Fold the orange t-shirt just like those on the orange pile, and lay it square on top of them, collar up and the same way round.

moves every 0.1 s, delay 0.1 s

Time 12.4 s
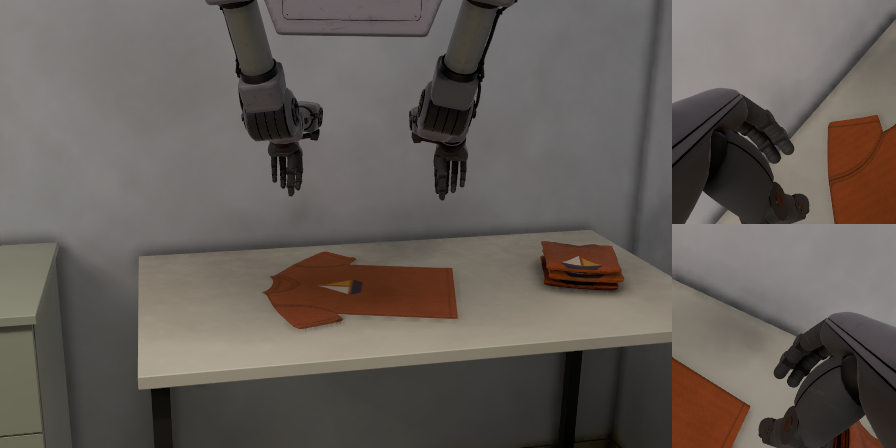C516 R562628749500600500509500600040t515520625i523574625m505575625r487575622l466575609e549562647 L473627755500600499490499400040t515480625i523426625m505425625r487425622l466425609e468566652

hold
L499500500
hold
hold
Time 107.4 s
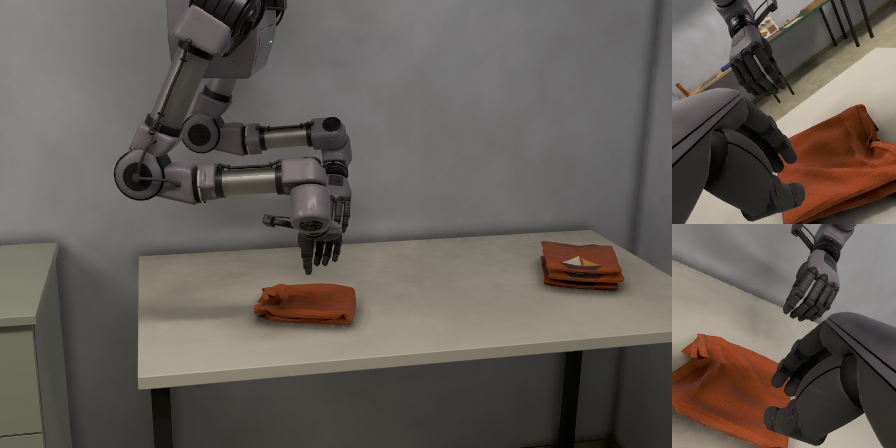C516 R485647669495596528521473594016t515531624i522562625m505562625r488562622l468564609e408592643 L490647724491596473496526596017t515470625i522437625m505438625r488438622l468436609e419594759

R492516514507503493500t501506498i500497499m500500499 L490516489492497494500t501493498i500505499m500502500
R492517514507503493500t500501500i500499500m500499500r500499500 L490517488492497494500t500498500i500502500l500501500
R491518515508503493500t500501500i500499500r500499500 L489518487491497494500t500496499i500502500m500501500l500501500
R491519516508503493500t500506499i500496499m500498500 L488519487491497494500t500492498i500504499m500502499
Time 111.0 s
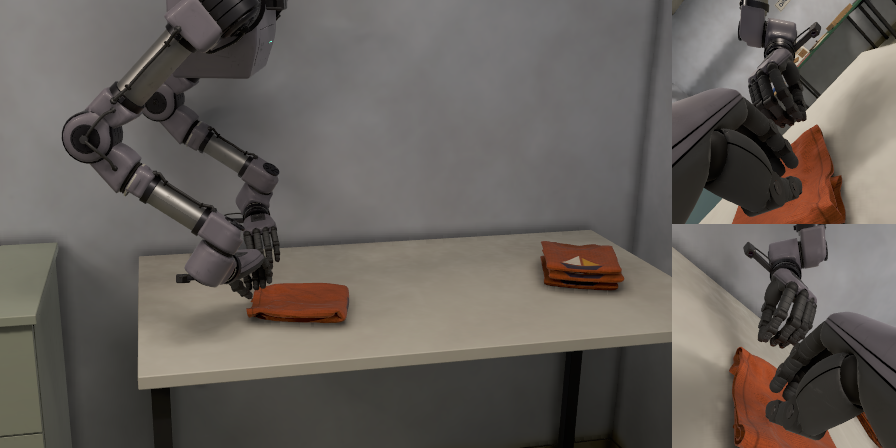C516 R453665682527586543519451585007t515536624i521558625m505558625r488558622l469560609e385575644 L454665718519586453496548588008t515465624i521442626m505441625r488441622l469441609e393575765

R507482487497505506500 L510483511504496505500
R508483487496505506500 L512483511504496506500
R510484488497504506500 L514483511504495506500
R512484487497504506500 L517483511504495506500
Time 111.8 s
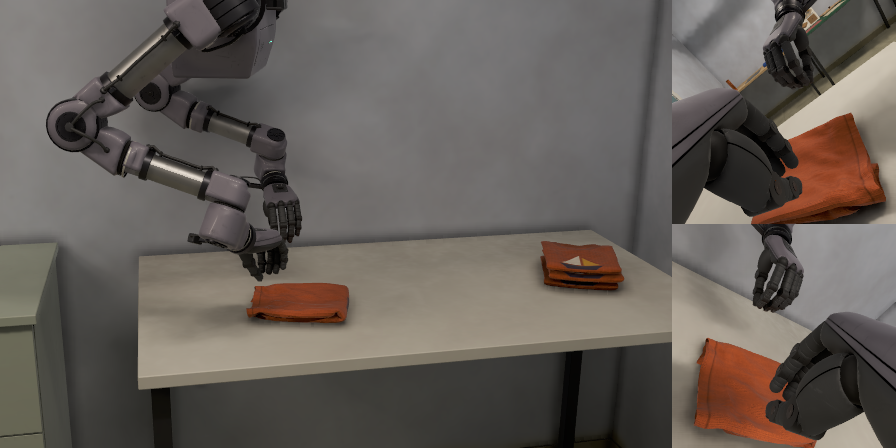C516 R461651671516593532539464585007t515535624i521558625m505558625r488558622l469560609e380569639 L465651727509594466477535591008t515465624i521442626m505441625r488441622l469441609e391571771

L500500500
hold
hold
hold
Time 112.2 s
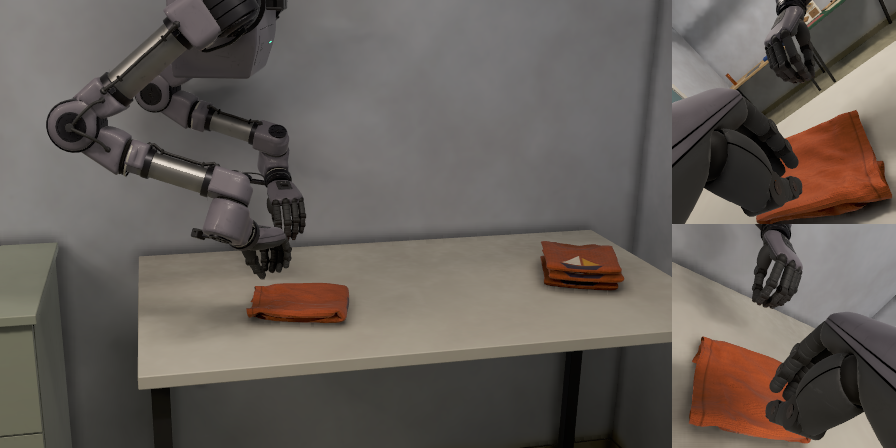C516 R462650670515594531540465585007t515535624i521558625m505558625r488558622l469560609e380570639 L467650728509594467476534591008t515465624i521442626m505441625r488441622l469441609e391572770

R500500500 L500500500
R501500500 L501500500
R502500500 L502500500 B499500500
R502500500 L502500500 B498500500
R502500500 L502500500 B497500501
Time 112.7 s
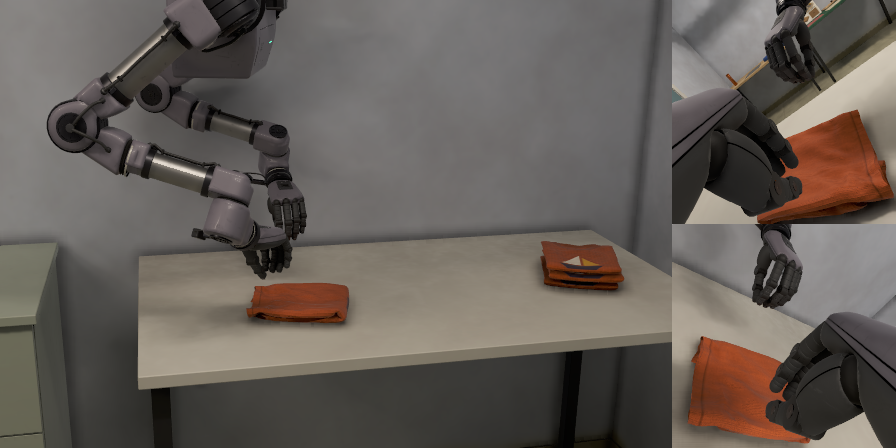C516 R462650670515594531540465585007t515535624i521558625m505558625r488558622l469560609e380570639 L467650728509594467476534591008t515465624i521442626m505441625r488441622l469441609e391572770

R503500500 L503500500 B496499501
R504500500 L505500500 B495499501
R505500500 L505500500 B495499501
R506500500 L506500500500501500500 B494500501
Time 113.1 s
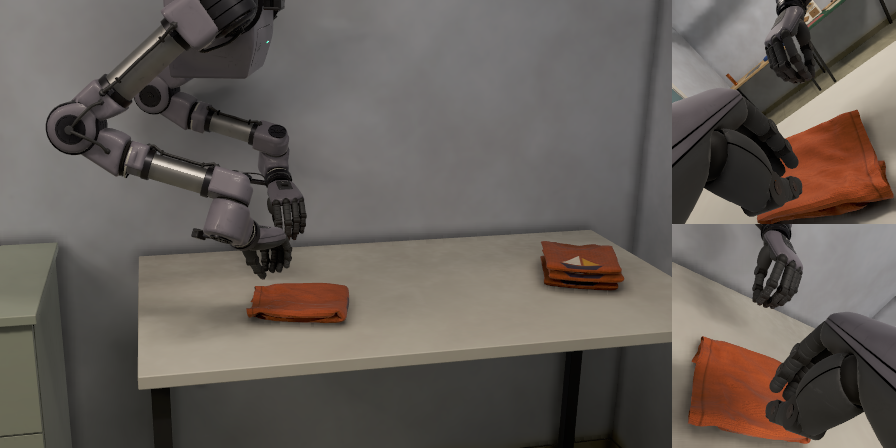C516 R462650670515594531540465585007t515535624i521558625m505558625r488558622l469560609e380571639 L467650728509594467476534591008t515465624i521442626m505441625r488441622l469441609e390573770

R507500500 L507500500 B494500501
R506500500 L507500500 B493499501
R507500500 L508500500 B492499501
R508500500500501500500 L508500500 B492499502
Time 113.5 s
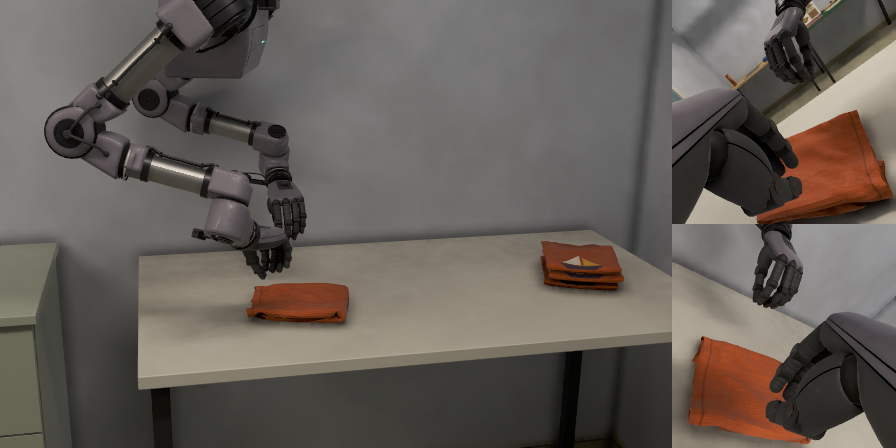C516 R462650670515594531540465585007t515535624i521558625m505558625r488558622l469560609e379573639 L467650728509594467476534591008t515465624i521442626m505441625r488441622l469441609e389575770

R509500500 L509500500 B491499502
R509500500 L510500500 B491499502
R509500500 L511500499 B490499502
R510500501 L512500500500501500500 B489499502
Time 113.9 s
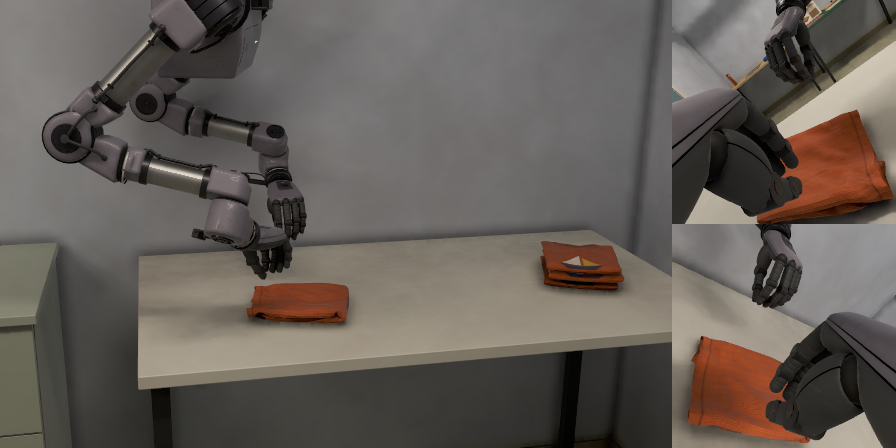C516 R462650670515594531540465585007t515535624i521558625m505558625r488558622l469560609e377575639 L467650728509594467476534591008t515465624i521442626m505441625r488441622l469441609e388578769

R512500500 L512500500 B488499502
R511500500500501500500 L511500500 B488499502
R512500500 L512500500 B488499502
R512500500 L514500500 B487499502
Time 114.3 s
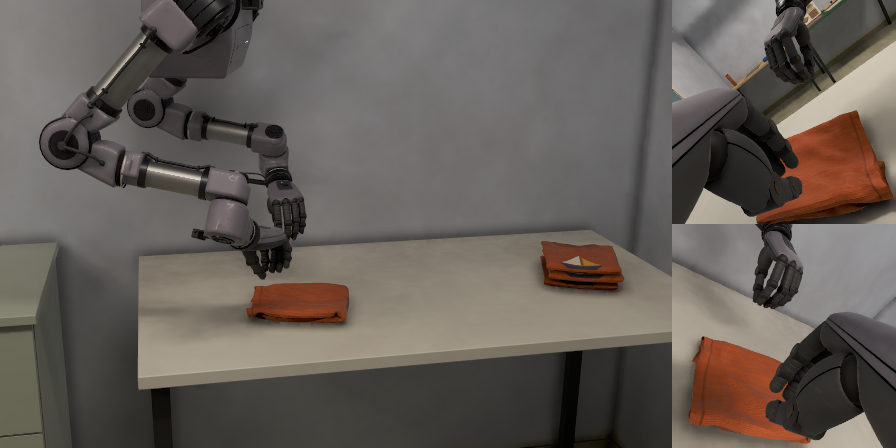C516 R462650670515594531540465585007t515535624i521558625m505558625r488558622l469560609e376578640 L467650728509594467476534591008t515465624i521442626m505441625r488441622l469441609e386581769

R513500500 L514500500500501500500 B487499503
R514500500 L515500500 B486499503
R513500500500501500500 L515500501 B486499503
R514500500 L515500500 B485498502
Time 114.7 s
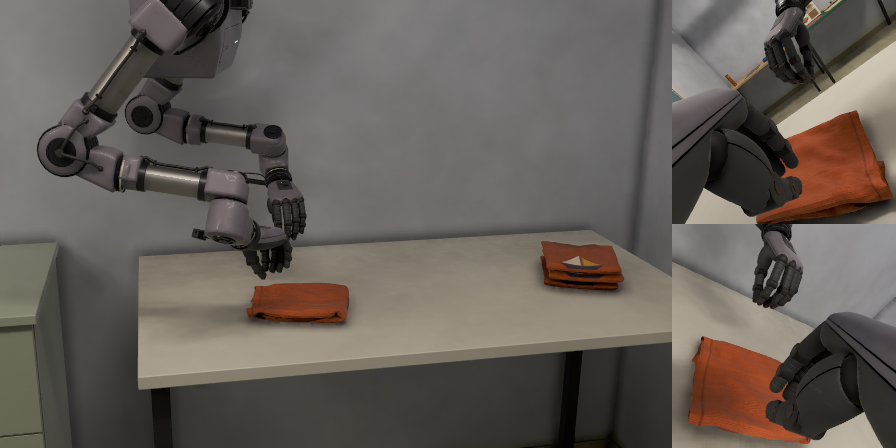C516 R462650670515594531539465585007t515535624i521558625m505558625r488558622l469560609e375582640 L467650728509594467476534591008t515465624i521442626m505441625r488441622l469441609e385585768

R514500500 L515500500500501500500 B485498503
R515500499 L516500499 B485499503
R516500500500501500500 L518500500 B484499503
R516500501 L516500500 B484498503
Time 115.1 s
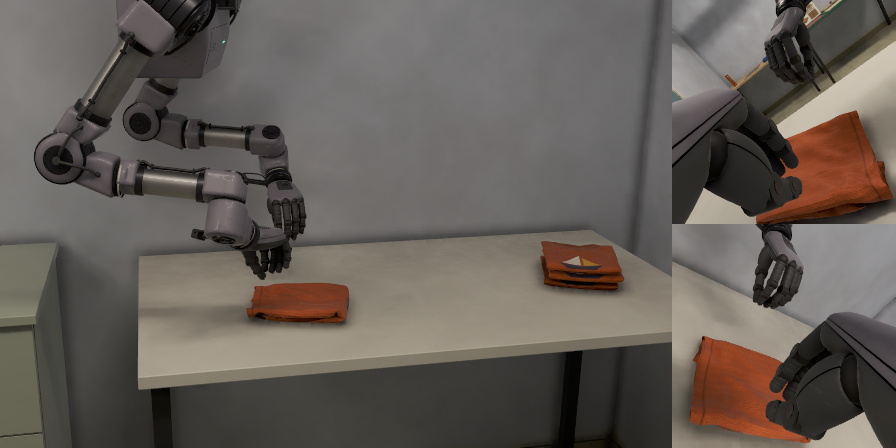C516 R462650670515594531540465585007t515535624i521558625m505558625r488558622l469560609e373585640 L467650728509594467476534591008t515465624i521442626m505441625r488441622l469441609e384589767

R515500500 L516500500 B483498503
R516500499 L518500500500501500500 B483498503
R516500500500501500500 L518500500 B483499503
R517500500 L518500500 B483499503
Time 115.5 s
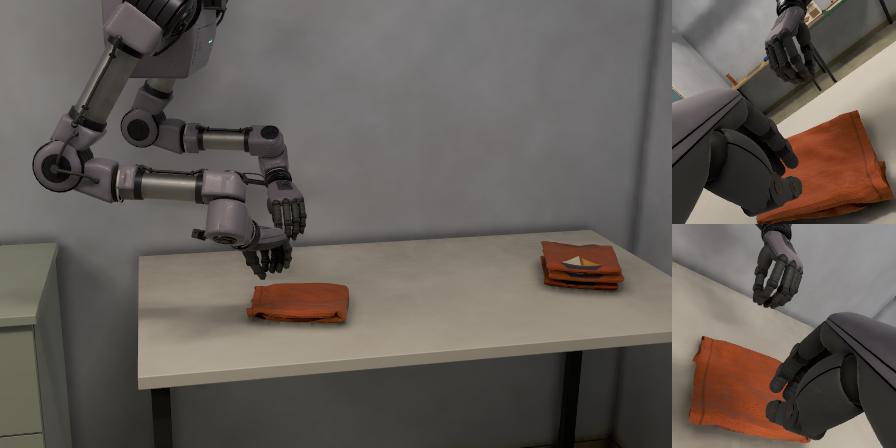C516 R462650670515594531540465585007t515535624i521558625m505558625r488558622l469560609e372589640 L467650728509594467476534591008t515465624i521442626m505441625r488441622l469441609e382592766

R517500500500501500500 L518500500 B483498503
R517500500 L518500500500501500500 B482498503
R517499500 L518500499 B482498504
R517499501500501500500 L519500500500501500500 B482498504
